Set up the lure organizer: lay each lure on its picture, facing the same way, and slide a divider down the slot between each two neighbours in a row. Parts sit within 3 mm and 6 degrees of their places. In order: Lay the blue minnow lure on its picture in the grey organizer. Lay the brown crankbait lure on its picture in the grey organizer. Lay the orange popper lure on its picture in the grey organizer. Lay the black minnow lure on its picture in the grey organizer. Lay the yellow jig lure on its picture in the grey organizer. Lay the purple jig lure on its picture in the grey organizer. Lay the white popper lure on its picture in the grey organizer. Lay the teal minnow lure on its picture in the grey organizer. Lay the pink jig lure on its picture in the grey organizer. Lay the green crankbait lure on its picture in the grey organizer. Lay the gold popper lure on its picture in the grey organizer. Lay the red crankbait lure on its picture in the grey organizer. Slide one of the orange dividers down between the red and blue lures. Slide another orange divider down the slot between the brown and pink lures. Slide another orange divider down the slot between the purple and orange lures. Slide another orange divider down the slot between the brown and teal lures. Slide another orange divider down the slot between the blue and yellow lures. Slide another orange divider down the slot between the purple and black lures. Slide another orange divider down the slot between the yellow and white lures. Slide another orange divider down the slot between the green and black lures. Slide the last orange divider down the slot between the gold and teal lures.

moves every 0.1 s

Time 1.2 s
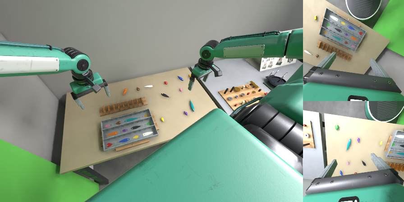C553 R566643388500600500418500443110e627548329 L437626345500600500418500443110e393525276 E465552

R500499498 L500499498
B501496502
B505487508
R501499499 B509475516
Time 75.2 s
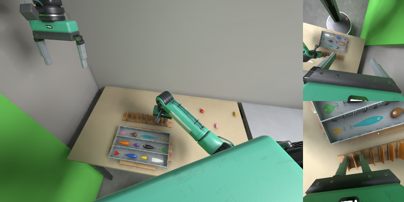C551 R520693364500600499406500535039e577649292 L430572345495596473400498510110e394496277 E481550

R545499538501556499500e492501502
R545499539501555499500
R545499539501555499500
R543500537501554500500
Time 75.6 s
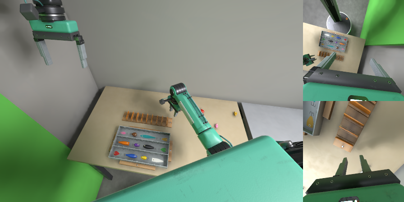C551 R540693380500600499463501593039e573649294 L430572345495596473400498510110e394496277 E481550

R542502537501553500500
R537506533500547499500
R531509527500539499500e490490521
R520510519501527499500
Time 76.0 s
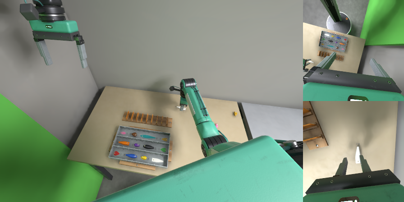C551 R555697393500600499526501596039e568646301 L430572345495596473400498510110e394496277 E481550

R511508511501516499500
R504505505501507499500
R501502501
R499499499501500500500
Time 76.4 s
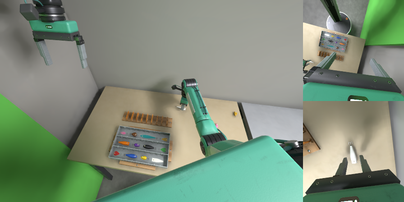C551 R557699396501600499536500593039e567645303 L430572345495596473400498510110e394496277 E481550

hold
hold
R500499499
R500500499
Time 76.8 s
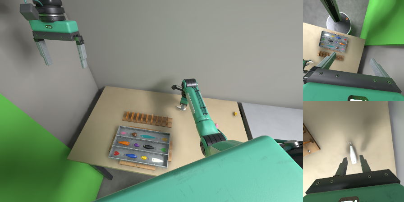C551 R557699396500600500536500593039e567645303 L430572345495596473400498510110e394496277 E481550

R500503499
R500506499
R499508499
R499509499
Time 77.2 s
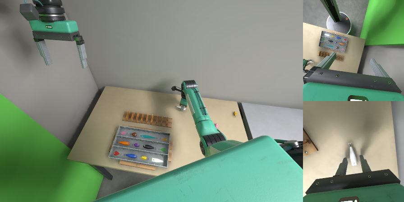C551 R557703396500600500536500593039e566645303 L430572345495596473400498510110e394496277 E481550

R500506499
R500503499
hold
hold
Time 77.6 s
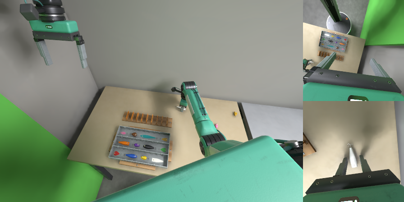C551 R557704396500600500536500593039e566645303 L430572345495596473400498510110e394496277 E481550

R500499499500500500479
hold
hold
hold
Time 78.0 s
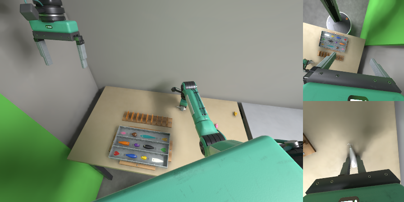C551 R557704396500600499536500593020e566645303 L430572345495596473400498510110e394496277 E481550

R500498499
R500494499
R500490498
R500489498
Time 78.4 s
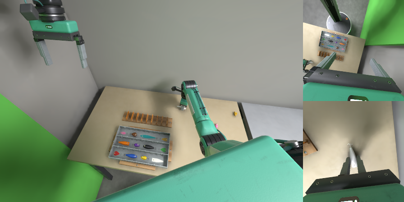C551 R557702395500600500536500593020e566645303 L430572345495596473400498510110e394496277 E481550

R500491499
R499493499
R499496499
hold
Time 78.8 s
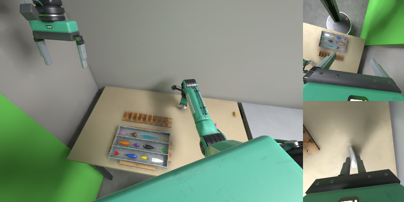C551 R557700396500600499536500593020e566645303 L430572345495596473400498510110e394496277 E481550

hold
R499493497501498500496
R497487493501494500509
R493482486500486500500
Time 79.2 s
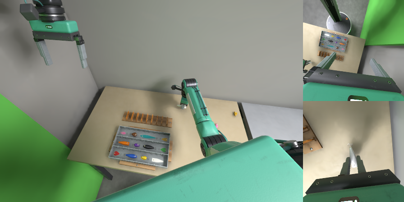C551 R556697394500600500530500595020e567646301 L430572345495596473400498510110e394496277 E481550

R488482477499477500500
R482486467500466500500e518507481
R478493458500458500500e524507476
R476497453500452500500
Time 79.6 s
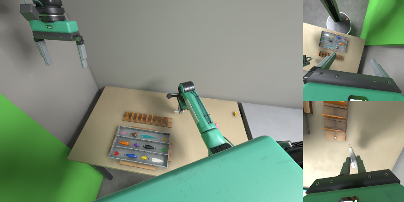C551 R548692379501600501477499597021e575649292 L430572345495596473400498510110e394496277 E481550

R474499451499449501500
R473500451499448501500
R472500450499447500500
R473499450499448500500
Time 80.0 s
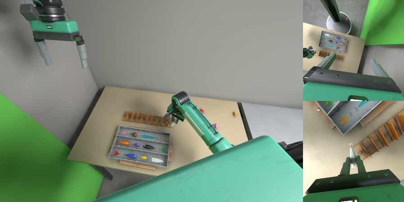C551 R536692359500600500415500553020e586650283 L430572345495596473400498510110e394496278 E481550

R473499449499447500500
R473499450499448501500e524491500
R473500451499448501500
R473500450499447500500
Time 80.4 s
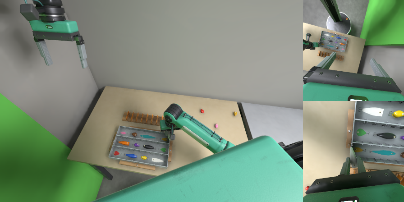C551 R525692338500600499402500479020e596647281 L430572345495596473400498510110e394496278 E481550

R473499451500448500500
R473499450500447500500
R474499452499449500500
R476499456499453500500
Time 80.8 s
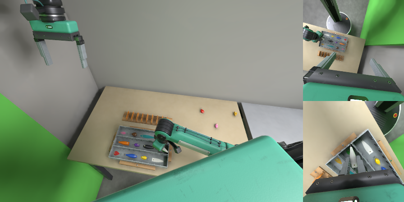C551 R513692318501600499444500417020e600644285 L430572345495596473400498510110e394496278 E481550

R478500462500459501500
R484506471500469501500
R489511481500480500500
R495515490499490500500
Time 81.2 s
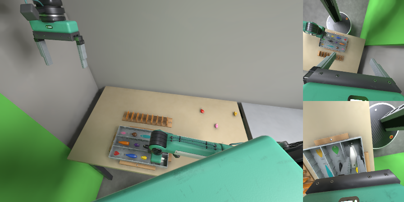C551 R507696307501600499482500402020e598643288 L430572345495596473400498510110e394496278 E481550

R498516495500496500500
R500515498
R500512499
R500506499
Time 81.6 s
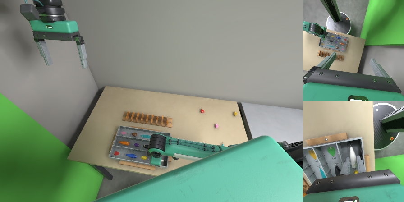C551 R507702306501600500483500401020e597644287 L430572345495596473400498510110e394496278 E481550

R500503499
hold
hold
hold
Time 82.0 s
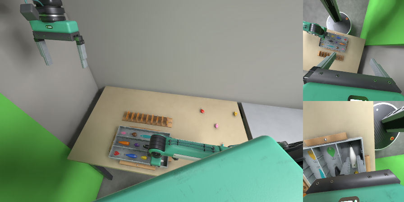C551 R507702306501600500483500401020e597644287 L430572345495596473400498510110e394496278 E481550

hold
hold
hold
R500501500
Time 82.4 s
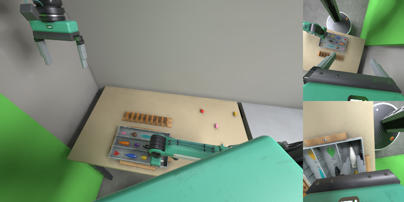C551 R507702306501600500483500401020e597644287 L430572345495596473400498510110e394496278 E481550

R501503500500499501500
R501503500
R501502499500499500510
R500500499500500500506
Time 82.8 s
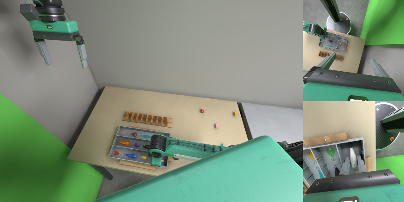C551 R507703307500600499484499401031e597644287 L430572345495596473400498510110e394496278 E481550

hold
hold
R500498499
R500493499
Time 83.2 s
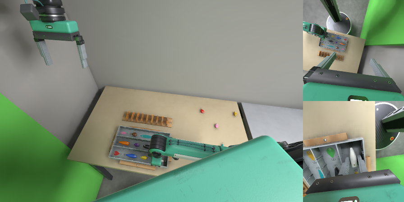C551 R507703307500600499484499401026e598644287 L430572345495596473400498510110e394496278 E481550

R500487499
R501481499
R504478500500498500500
R511481500500495500500
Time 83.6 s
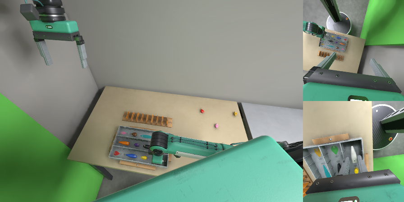C551 R508695307500600499486499401026e599643288 L430572345495596473400498510110e394496278 E481550

R521488501500491500500
R535494503500486499500
R546498504500482500512
R555500504500478500500
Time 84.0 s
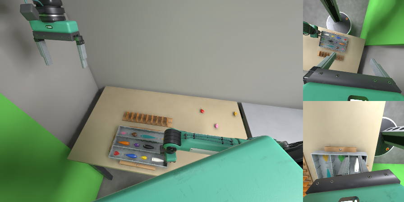C551 R524693308500600500508499400038e612633291 L430572345495596473400498510110e394496278 E481550

R559500504500476500500
R561500505500475500500
R560499505500475500500
R560499505500475500500
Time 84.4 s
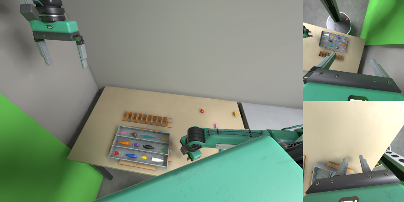C551 R550693311500600500544499410038e633611291 L430572345495596473400498510110e393496278 E481550

R560499505500475500500
R561500505500476500500
R561500505500476500500
R560500505500475500500
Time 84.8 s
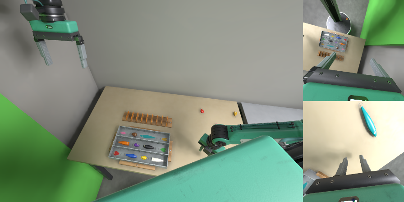C551 R576693313500600499573499432038e646586289 L430572345495596473400498510110e393496278 E481550

R559501504500475499500
R552505504500478499500
R545509503500482500500
R532510502500487500500
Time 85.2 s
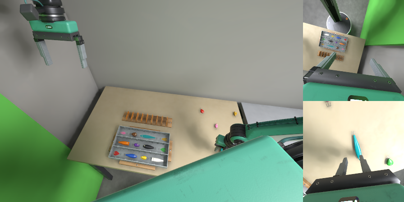C551 R598696315501600499590499457038e650570288 L430572345495596473400498510110e393496278 E481550

R520509501501491500500
R509506500
R503502499
R500500499500500499500
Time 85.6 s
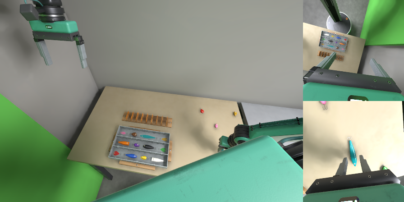C551 R602699315501600500593499462038e650569288 L429572345495596473400498510110e393496278 E481550

hold
hold
hold
hold
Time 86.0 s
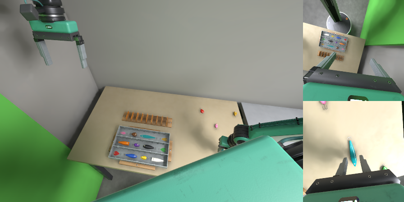C551 R602699315501600500593499462038e650570288 L429572345495596473400498510110e393496278 E481550

hold
R498499498
hold
hold
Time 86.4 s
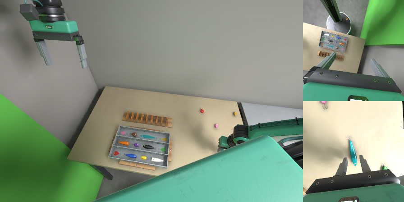C551 R601699315501600500593499462038e650570288 L429572345495596473400498510110e393496278 E481550

hold
R499503499
R499507499
R499509499
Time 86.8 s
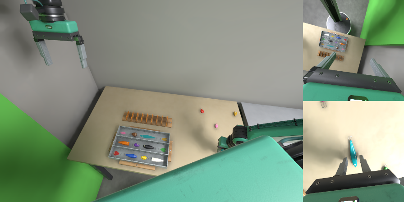C551 R601701315501600500593499462038e650571288 L429572345495596473400498510110e393496278 E481550

R500509499
R500507498
R499504498
hold
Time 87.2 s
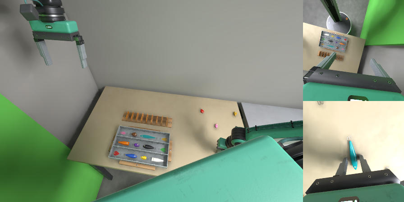C551 R601704315501600500593499462038e649574288 L429572345495596473400498510110e393496278 E481550

R500499499
R500499499500500500480
hold
hold
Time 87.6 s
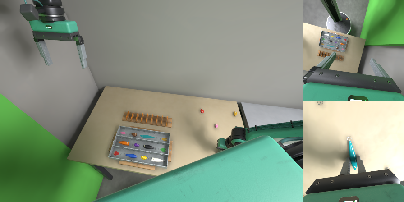C551 R601704315501600500593499462020e649575288 L429572345495596473400498510110e393496278 E481550

hold
R500498499
R500495499
R499491499
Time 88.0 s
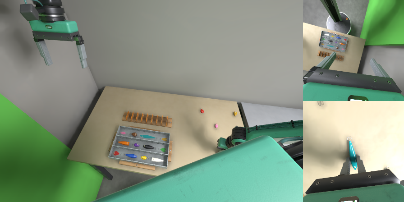C551 R602703315501600500593499462020e649574288 L429572345495596473400498510110e393496278 E481550

R499489499
R499490499
R499494499
R500496499
